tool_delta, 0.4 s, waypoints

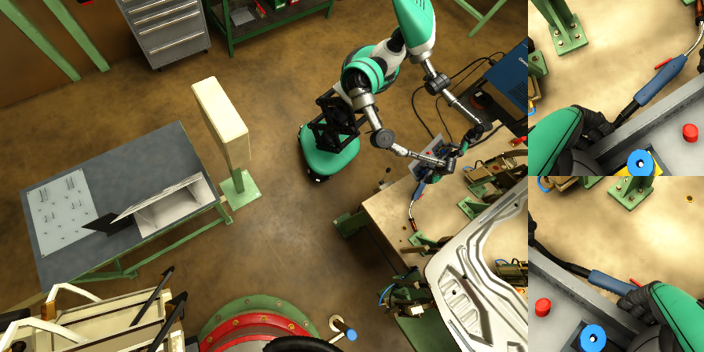R 932 1222 489, -20 82 54, 65 52 -55, 54, tips 15 12 124, 21 88 127, 4 73 125, -13 76 121, -27 84 109. L 1065 1221 609, -52 82 26, -49 -53 69, 52, tips 15 -10 124, 20 -82 125, 4 -72 125, -13 -72 121, -28 -89 109. Base. Camera 1415, 2 94 35, 100 -2 0

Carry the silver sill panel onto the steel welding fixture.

R501498498501500500485t502533493i500491501m501481494r500498500l500498500 L501502498500500500485t502464493i499520498m501510497r501505499l501499500 B516499500
